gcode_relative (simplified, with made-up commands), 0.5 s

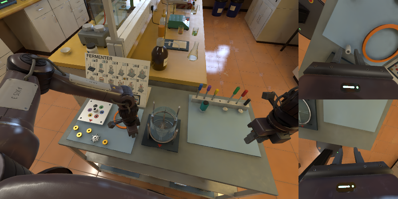R 431 -280 272, 0 0 -100, 36 -93 0, 34. L 422 209 53, 0 0 -100, 82 58 0, 38. Base. Camera 129 22 751, 60 19 -78, 29 -96 0

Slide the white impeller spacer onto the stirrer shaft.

T2 G91 G1 X0.2 Y-0.2 Z-3.6 A0.0 B0.0 C0.0 S0.0
